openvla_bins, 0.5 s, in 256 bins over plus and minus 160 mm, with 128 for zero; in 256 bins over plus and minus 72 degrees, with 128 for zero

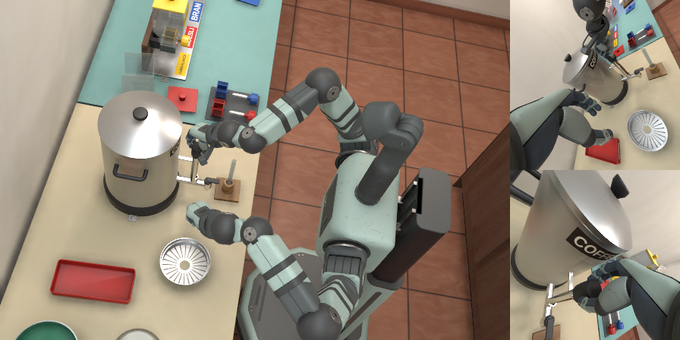R -162 -60 1613, -15 52 84, -66 -69 31, 28, tips 13 19 105, 20 59 106, 5 60 105, -8 34 55. L -131 135 1402, -16 51 84, 54 76 -36, 36, tips 13 -15 105, 20 -63 105, 5 -64 105, -9 -34 56. Base. Camera 1612, 15 -52 -84

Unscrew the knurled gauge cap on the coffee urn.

128 127 128 140 87 60 36 129 138 124 127 123 126 128 123 127 128 128 125 128 128 128 128 128 128 114 128 128 128 128 128 128 128 128 128 128 128 128 128 128 128
